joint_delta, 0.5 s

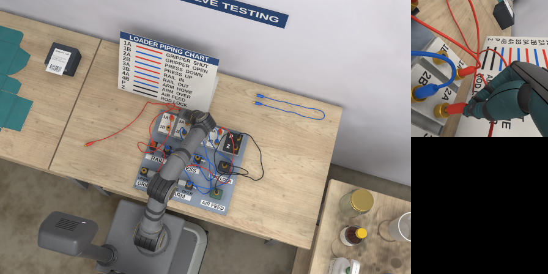R joints 3 29 -10 82 48 64 -111, 565 15 100, 23 -5 -97, 24 97 0, 0, tips 15 33 106, 14 45 106, 6 37 56. Torso joints 493. Base. Camera -35 -222 1957, 28 7 -96, 30 -95 2

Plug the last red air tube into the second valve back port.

R510565496401481594577500t499510497i501490497m500500500 B500500500
